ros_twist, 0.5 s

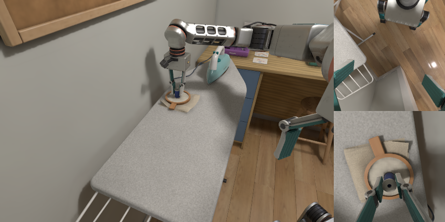R 343 -750 925, 0 0 -100, 68 -73 0, 27. L 414 -65 1155, 0 0 -100, 0 100 0, 144. Camera 660 4 1422, -26 -76 -60, -94 35 -4

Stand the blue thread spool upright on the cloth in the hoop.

right_twist: {linear: {x: 0.000, y: 0.000, z: 0.001}, angular: {x: 0.00, y: 0.00, z: 0.00}}
right_gripper: {position: 0.042}
left_twist: {linear: {x: 0.000, y: 0.000, z: 0.000}, angular: {x: 0.00, y: 0.00, z: 0.00}}
left_gripper: {position: 0.144}
